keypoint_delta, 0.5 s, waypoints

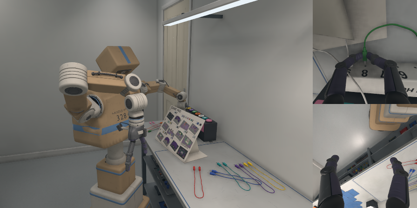R -78 429 774, 0 100 0, 40 0 91, 126, tips 0 -74 146, 0 74 147. L 209 669 1617, 2 100 -9, -29 9 95, 4, tips 0 10 144, 0 -10 145. Base. Camera 699, 0 25 97, 100 0 0

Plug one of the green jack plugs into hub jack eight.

R500500500500500500500500500i500500500 L510501503500499496498500504t500470481i500543467 B500500500
